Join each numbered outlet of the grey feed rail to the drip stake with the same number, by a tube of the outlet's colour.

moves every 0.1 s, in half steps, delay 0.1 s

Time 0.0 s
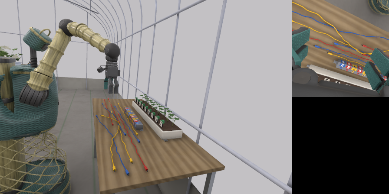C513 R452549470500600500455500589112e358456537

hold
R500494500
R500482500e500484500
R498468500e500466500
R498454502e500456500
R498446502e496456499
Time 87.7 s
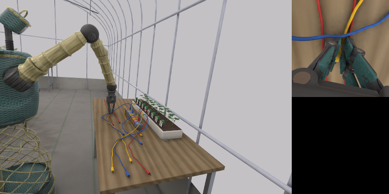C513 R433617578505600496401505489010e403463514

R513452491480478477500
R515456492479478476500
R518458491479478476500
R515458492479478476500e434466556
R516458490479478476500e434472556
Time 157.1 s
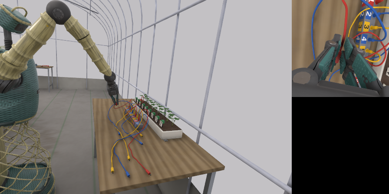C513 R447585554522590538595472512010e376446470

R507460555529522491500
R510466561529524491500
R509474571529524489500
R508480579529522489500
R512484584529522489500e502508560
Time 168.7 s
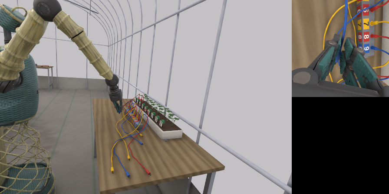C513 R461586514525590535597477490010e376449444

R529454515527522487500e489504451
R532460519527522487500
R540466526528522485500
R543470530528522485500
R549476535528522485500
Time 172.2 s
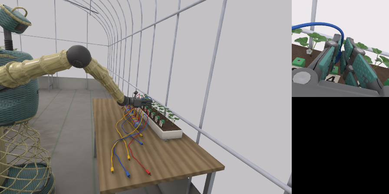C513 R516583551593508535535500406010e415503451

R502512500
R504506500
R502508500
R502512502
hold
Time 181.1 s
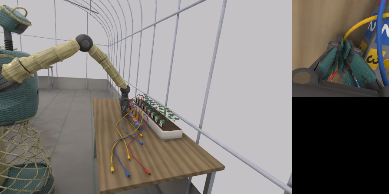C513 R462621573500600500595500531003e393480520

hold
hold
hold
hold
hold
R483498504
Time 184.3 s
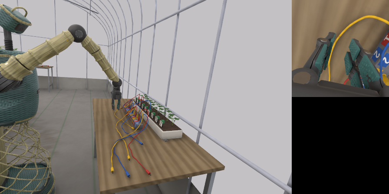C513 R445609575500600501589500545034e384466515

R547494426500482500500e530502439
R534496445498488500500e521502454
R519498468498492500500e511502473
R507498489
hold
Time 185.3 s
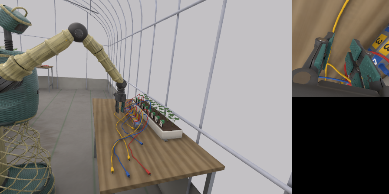C513 R454609560500600500583500556028e390466504

R491540471500496500500
R492544477500496500500
R495538487
R498528496
R498518500
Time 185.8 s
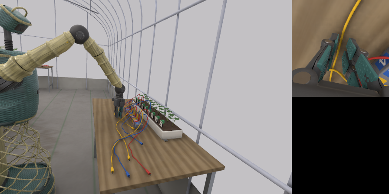C513 R453619554500600500581500558020e393470504

R498512500
hold
R500502500
R500502500500500500480
hold
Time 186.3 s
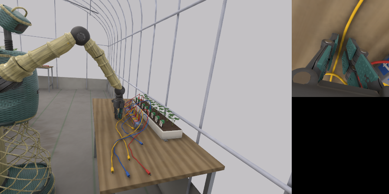C513 R453621554500600500581500558019e393471505

hold
hold
hold
hold
hold
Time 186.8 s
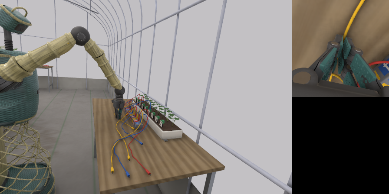C513 R453621554500600500581500558004e393471504

hold
hold
hold
hold
R489500513
R473498530500502500500e490494517
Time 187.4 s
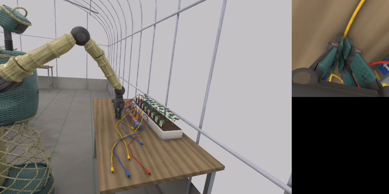C513 R453621554500600500581500558004e393471505

R457498548
R446496559500502500500
R444496563500504500500
R443496565500504500500
R445496567500504500500e471494545
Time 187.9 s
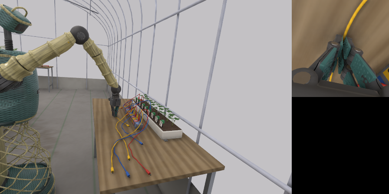C513 R440620568500600500583500556004e385468517

R447496567e471496545
R449498569502502500500
R451500572502504500500
R453500572
R455498572500504502500
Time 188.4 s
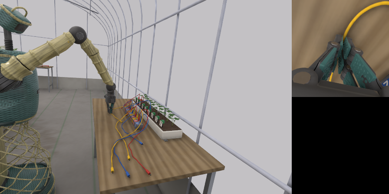C513 R426620587500600500584500554004e377468531

R455498572e471508545
R457500570500502500500e474510542
R464500557502502500500
R474500538502502500500
R488500519
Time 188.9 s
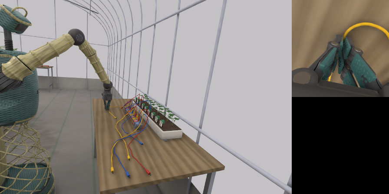C513 R415620604500600500586500551004e370470541

hold
hold
hold
hold
hold
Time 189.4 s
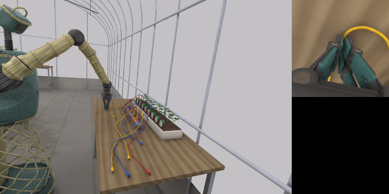C513 R415620605500600501586500551004e370470542

hold
hold
hold
hold
hold
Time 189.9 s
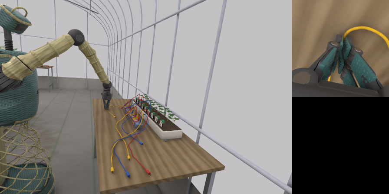C513 R415620605500600501586500551004e370470542

hold
hold
hold
hold
hold
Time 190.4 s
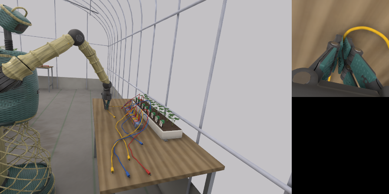C513 R415620605500600501586500551004e370470542

hold
hold
hold
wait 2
R498498500500500500510
hold
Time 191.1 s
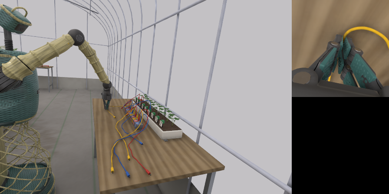C513 R415620605500600501586500551005e370470542

R500500500
hold
R500496500500500500503
R500480500
R502460496500498500509
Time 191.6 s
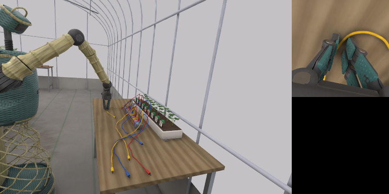C513 R415618605500600501586500551017e369469541

R512440479
R524434460500498500507
R538454437500496500500e514466441
R546480422498496500506e528480438
R550494416
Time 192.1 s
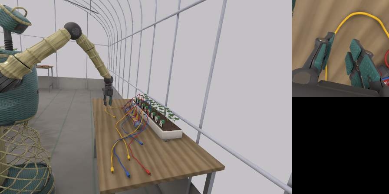C513 R422606593500600501584500554042e371460528

R550498416500498500507
R550498418500496500500
R550498418500496500506
R550500417e530498439
R548500420498498500503e530500439
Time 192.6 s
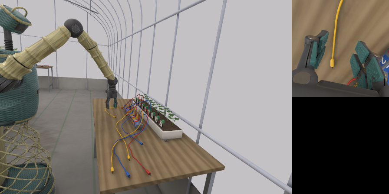C513 R436606571500600501583500556056e379459512

R538498435498498500500e523500454
R526498456e513500469
R512500479e503500486
R503500494e500500498
R500498500e498498502
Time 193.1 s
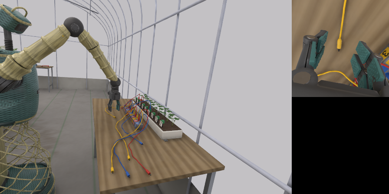C513 R442606560500600500582500557060e383459504

Re498498502
hold
hold
R498512502500492500460
R498528504500484500500
R496546504500476500500
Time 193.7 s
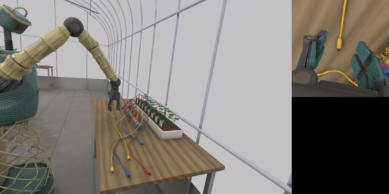C513 R442607560500600500580500560055e384461505

R494554503500472500500
R494552501500478500500
R498542502500488500500
R498528500
R498518500
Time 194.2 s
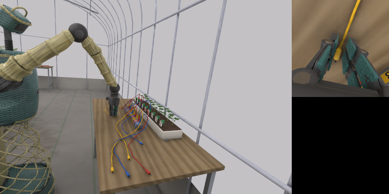C513 R441620561500600500568500573020e390468507

hold
R500504500500500500490
R500504500500500500480
hold
hold
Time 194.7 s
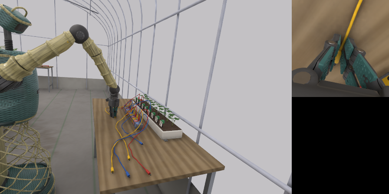C513 R441621561500600500568500573010e390468508

hold
hold
R496484504504502500500
R491464511508504499500
R482444520518510498500e487464452
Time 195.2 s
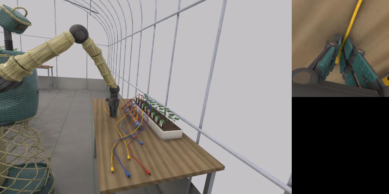C513 R440619562500600502569499572010e389466506

R473436532528516497500e486458434
R470434535532520497500e485458428
R472436535534522499500e485464430
R474440540534520499500e488474435
R476446542532520499500e492482439
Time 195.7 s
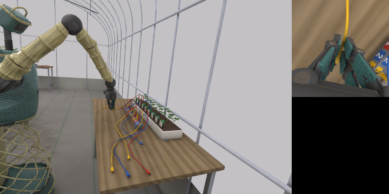C513 R433602570505596527579480557010e384455489

R482452544532522499500e497488449
R485454551532522499500
R486456559532522499500
R488460565532522499500
R493464572532522499500
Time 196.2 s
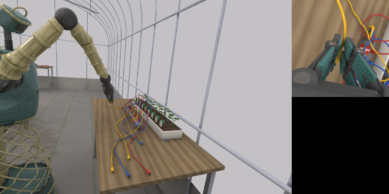C513 R429590584514584552588466532010e383453481

R497468576532522499500
R498472582532524499500
R500472586530524499500
R503474589530526499500
R510478587530526499500e511522551
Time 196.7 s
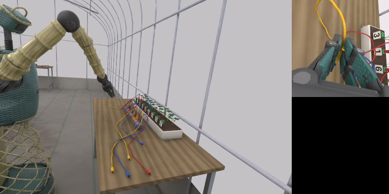C513 R428581605528567569592461502010e386457487

R516480582530526497500
R519480574528526497500
R526482565528528499500
R532484559528528499500
R539488552528528497500
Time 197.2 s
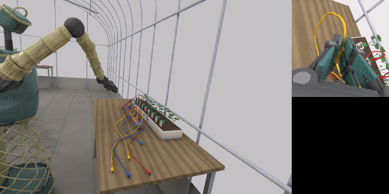C513 R434576625546548574588464469010e389464500

R544490544526528497500e518540542
R551492535526528497500e518542540
R555494530526528497500e520546538
R566496526526530497500
R574496523525530494500
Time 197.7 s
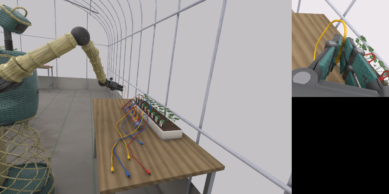C513 R447573635566529569575473440010e394475510

R576500522525530494500
R576504521525530494500e520562544
R576512522525530494500e517568552
R572518521525530492500e517576554
R570526519523530492500e514584558
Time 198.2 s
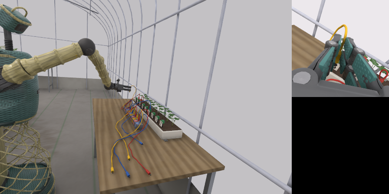C513 R468574641584512553554487417010e399492522

R569530519523530492500
R555528515519524494500
R535520511513516495500
R516510504506508497500
R504502500
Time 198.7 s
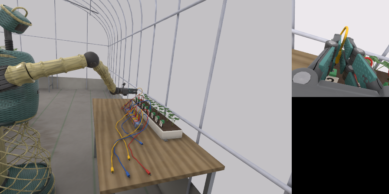C513 R482580645594500535535499406010e401509532

hold
hold
R500512500500500502500
R500522500
R500524500
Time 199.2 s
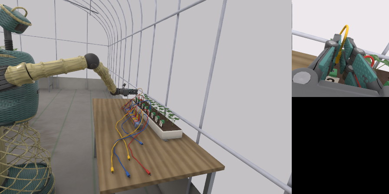C513 R482583645594501535535500406010e402510532

R500518500
R502510500
R504508500500500502500
R504512500
R502518502500500502500
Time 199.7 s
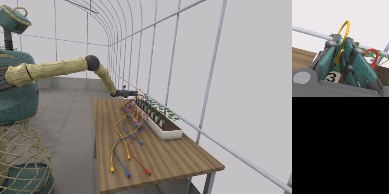C513 R482586645594502535535500406010e402513532

R502526502500500504500
R502530502
R502536502497498506500
R504540502
hold
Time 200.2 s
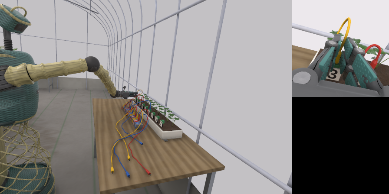C513 R482588645594502535535500406010e403515533

hold
R502522502498500504500
R502510502500500502500e495496506
R500502502500500500500
R500496502500500498500
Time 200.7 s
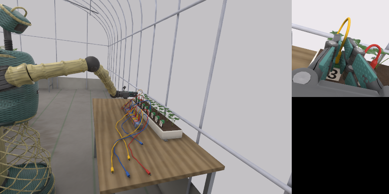C513 R482588645594501535535500406010e402514533

R500494502
hold
hold
R500494500500500498514
hold
hold
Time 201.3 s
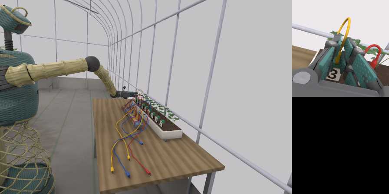C513 R482587645594500534534500406022e402514533

hold
R488498497
R467492489
R446474481496494502500
R432450475485486507500
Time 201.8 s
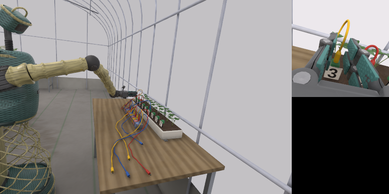C513 R478587643594501535535500406024e402509531

R425436467477482508500e479382446
R420442458473478509500e474380439
R416458450471476511503e473388431
R416474438471478511500e471398427
R419484428471478511500e469408427
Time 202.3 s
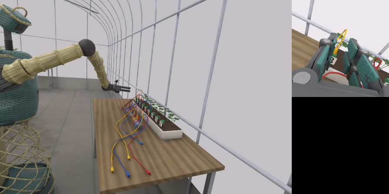C513 R457573632585517550552483416027e396479514

R423490422471476511500e467414422
R438494416469476511500
R455500407469476513500
R476506399469476513500
R494510393469474511500e475448405
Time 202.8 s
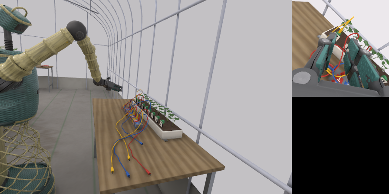C513 R441572610571539559571469436027e388460491

R511512391471476511503e473456411
R519514389471476513500e472462417
R523516388471476513500
R527514388469476511500
R525516388469478511500
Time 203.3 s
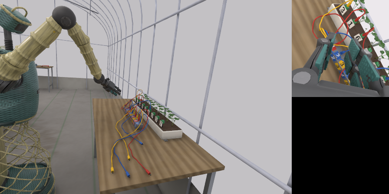C513 R444575580552561560585463463030e382451469

R525514388471478511500
R525514388471478511500
R527516386471476511500
R525516388469476511503
R525514388469478509500
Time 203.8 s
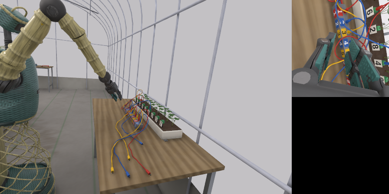C513 R451580551533579551594466492030e376446459

R525514388469478509500e488492495
R527514386469478511500
R529520388469478511500
R530526394469476511500
R534536403469476511500
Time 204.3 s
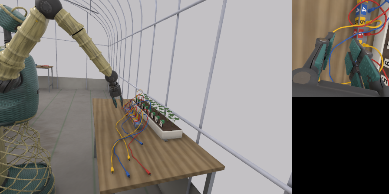C513 R458584521517593533595475520033e376447458

R541550412467476511503e541532530
R546564424467476511500e554544543
R548578438469476511500
R545574454473480509500
R535560469479484506500
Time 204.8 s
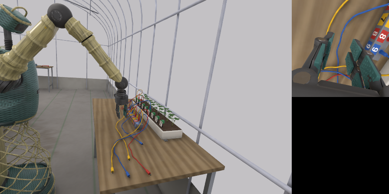C513 R469600501502600509589494545036e389459468

R522536484486490503500
R507514493
hold
R500498500
hold
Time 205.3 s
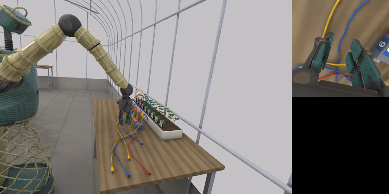C513 R473607497500600500586500551036e393463472

R504512500500496500487
R506532501500490500500
R508550499500490500484
R506556497500494500500
R504546498500496498500
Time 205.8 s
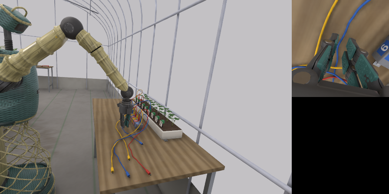C513 R474615497499600500583500556020e398469473

R500532500
R498516502
R498508502500500500500
hold
R500502500500500500480
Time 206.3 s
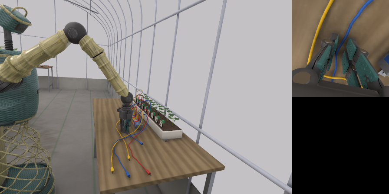C513 R474621497500600500582500557020e400472473

hold
hold
hold
hold
hold
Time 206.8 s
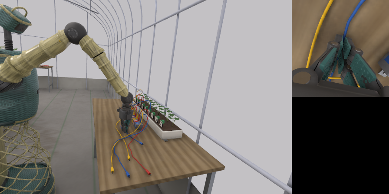C513 R475621497500600500582500557004e400472473

hold
hold
hold
hold
hold
